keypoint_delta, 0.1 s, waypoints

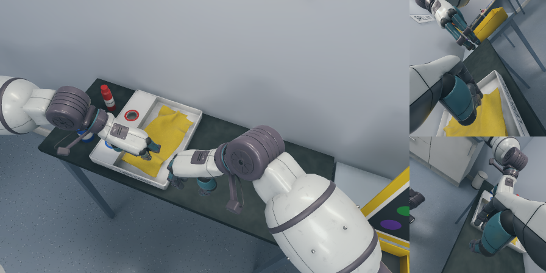R -3 645 270, 0 100 0, -93 0 38, 37, tips 21 29 153, 30 87 154, 6 87 154. L -139 711 393, 29 95 15, -93 23 30, 0, tips 30 -54 100, 26 -59 153, 8 -55 93. Base. Camera 777, 4 84 55, 100 -4 0

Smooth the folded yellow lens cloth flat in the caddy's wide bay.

R499500500496499501504499497t500500500i500500500m500500500 L512499551496502495497502501t501498501i500499500m500500501 B500501500
